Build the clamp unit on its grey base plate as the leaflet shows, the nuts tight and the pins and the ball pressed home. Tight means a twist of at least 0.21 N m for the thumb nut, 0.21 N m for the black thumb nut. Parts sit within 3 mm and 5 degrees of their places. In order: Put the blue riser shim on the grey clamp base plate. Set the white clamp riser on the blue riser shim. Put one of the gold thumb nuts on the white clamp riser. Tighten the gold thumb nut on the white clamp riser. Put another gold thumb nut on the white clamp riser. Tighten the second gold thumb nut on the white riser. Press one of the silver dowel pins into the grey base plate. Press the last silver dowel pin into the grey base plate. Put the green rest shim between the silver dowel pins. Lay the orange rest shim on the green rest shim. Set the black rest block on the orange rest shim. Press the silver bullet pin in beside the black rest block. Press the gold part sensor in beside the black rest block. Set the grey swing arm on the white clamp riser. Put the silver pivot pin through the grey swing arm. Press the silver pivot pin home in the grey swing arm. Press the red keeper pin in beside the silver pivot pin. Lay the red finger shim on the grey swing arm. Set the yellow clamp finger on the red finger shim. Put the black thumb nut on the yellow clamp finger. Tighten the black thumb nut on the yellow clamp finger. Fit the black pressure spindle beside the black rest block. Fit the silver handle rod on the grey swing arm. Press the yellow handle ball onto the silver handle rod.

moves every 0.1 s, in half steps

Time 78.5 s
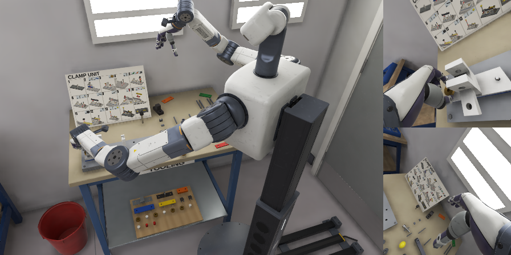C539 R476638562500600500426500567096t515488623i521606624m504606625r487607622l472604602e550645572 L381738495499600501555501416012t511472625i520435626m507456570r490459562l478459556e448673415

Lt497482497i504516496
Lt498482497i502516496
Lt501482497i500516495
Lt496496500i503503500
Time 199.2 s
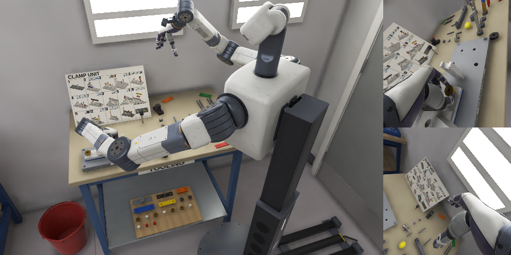C539 R475638562500600500426500567096t515488623i521606624m504606625r487607622l472604602e550645572 L410739504502600501456502410013t516474624i516435626m507456569r490458562l478460556e448673426

Li503514496
Lt496486497i503514496
Lt496485497i504515496
Lt496483497i504515496
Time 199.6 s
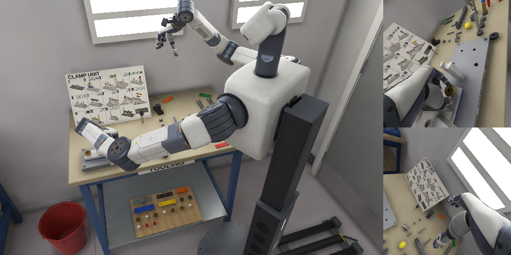C539 R476638562500600500426500567096t515488623i521606624m504606625r487607622l472604602e550645572 L410739504502600501456502410013t511474624i520436626m507456569r490458562l478460556e448673426

Lt496482497i504516496
Lt498481497i503516495
Li501517495
Lt503482497
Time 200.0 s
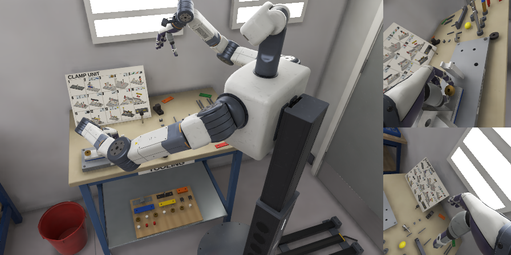C539 R475638562500600500426500567096t515488623i521606624m504606625r487607622l472604602e550645572 L410739504501600501456502410005t502468624i529441626m507456569r490458562l478460556e448673426

Lt496498500i502502500
Lt495501500i503499500
Lt497503500i503497500
Lt503506500i498494500
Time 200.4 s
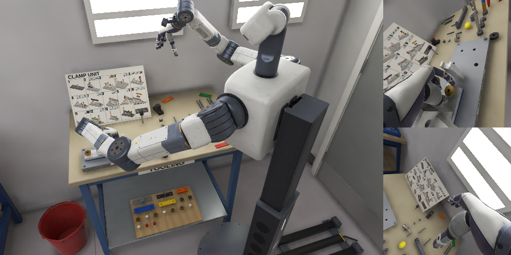C539 R476638562500600500426500567096t515488623i521606624m504606625r487607622l472604602e550645572 L410739504502600501456502410007t498469624i533439626m507456569r490458562l478460556e448673426

Lt510508500i490492500
Lt516508500i484493500
Lt514504500i486497500
Lt509498499i493503499
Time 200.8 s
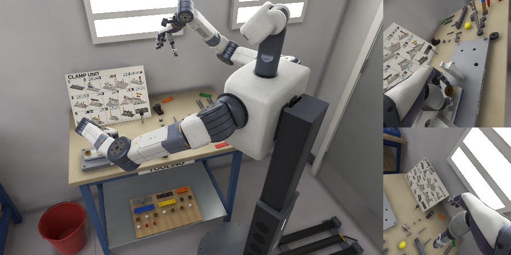C539 R475638562500600500426500567096t515488623i521606624m504606625r487607622l472604602e550645572 L410739504502600501456502410018t515477624i516432626m507456569r490458562l478460556e448673426

Lt504490498i499511498
Lt502485497i502515497
Lt498486497i502515497
L500500500t497486497i502514496
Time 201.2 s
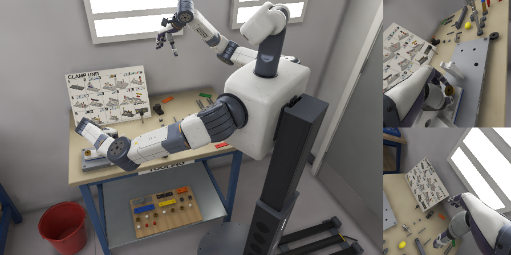C539 R475638562500600500426500567096t515488623i521606624m504606625r487607622l472604602e550645572 L410739504502600501456502410014t515474624i516435626m507456569r490458562l478460556e448673426

Lt497486497i503514496
Lt497485497i504515496
Lt496484497i505515496
Lt496483497i504516495
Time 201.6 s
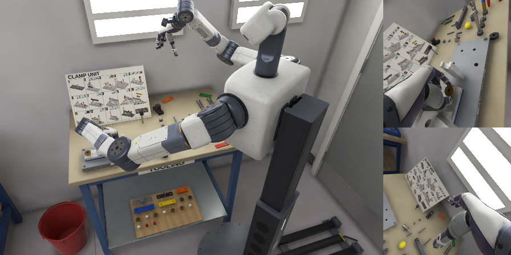C539 R475638562500600500426500567096t515488623i521606624m504606625r487607622l472604602e550645572 L410739504502600501456502410012t510473624i521436626m507456569r490458562l478460556e448673426

Lt497482497i503516495
Lt500482497i501517495
Lt502482497
Lt497496500i503504500
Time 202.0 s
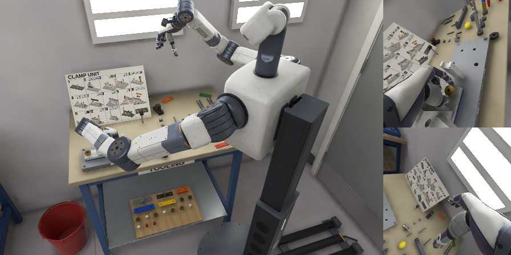C539 R475638562500600500426500567096t515488623i521606624m504606625r487607622l472604602e550645572 L410739504501600501456502410006t502468624i529440626m507456569r490458562l478460556e448673426

Lt495500500i503500500
Lt496502500i504499500
Lt500504500i500496499
Lt507508500i493493500
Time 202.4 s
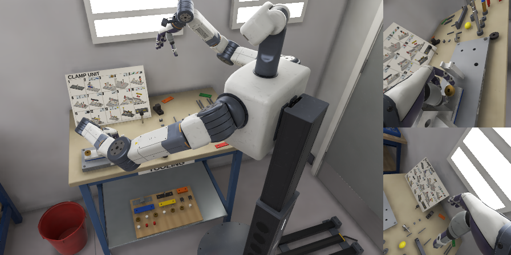C539 R475638562500600500426500567096t515488623i521606624m504606625r487607622l472604602e550645572 L410739504502600501456502410009t499470624i531438626m507456569r490458562l478460556e448673426

Lt514508500i486492500
Lt516506500i484494500
Lt511501499i490500499
Lt506493499i497508499
